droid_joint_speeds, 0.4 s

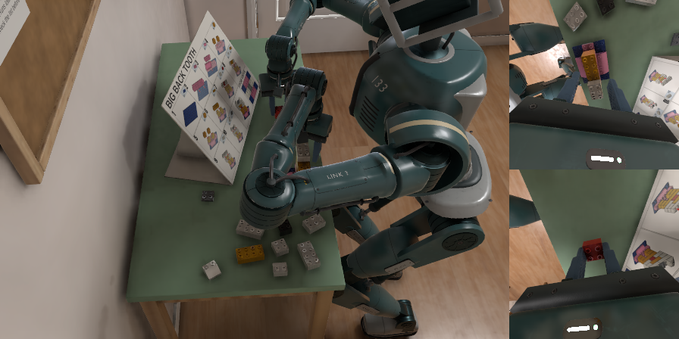R joints 82 51 -89 128 -97 89 -28, 344 -168 788, -1 0 -100, 97 26 -1, 30. L joints 97 31 -85 135 100 -92 -2, 268 75 872, 1 0 -100, 96 -29 1, 51. Torso joints 256. Base. Camera 268 843 1694, 10 -65 -76, -99 -12 -3

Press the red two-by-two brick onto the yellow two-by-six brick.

[0.00, 0.00, 0.00, 0.01, 0.00, 0.00, 0.01, 0.82, 0.00, 0.00, 0.00, 0.01, 0.00, 0.00, 0.00, 0.53, 0.000, -0.026, 0.004, 0.162]
